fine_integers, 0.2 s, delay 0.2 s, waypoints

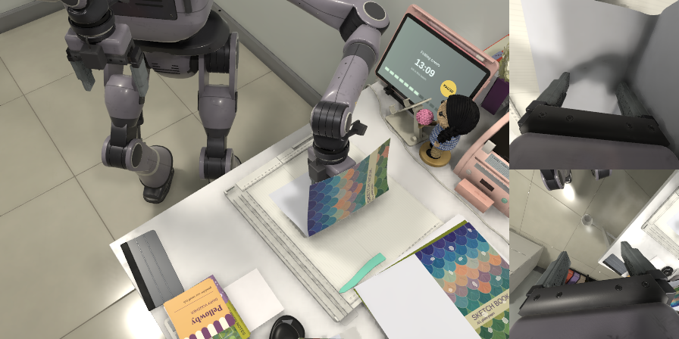R 398 61 1011, 0 0 -100, 0 100 0, 94. L 444 495 784, 18 16 -97, 73 64 24, 86. Camera 947 399 1601, -56 -8 -83, -14 99 0
39781,6090,101113,6,31407,22,9400,44351,49468,78424,12536,27553,3317,8643

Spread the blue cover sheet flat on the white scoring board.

39878,6179,101084,9,31417,-4,9400,45815,50800,77733,12674,27804,2943,9400
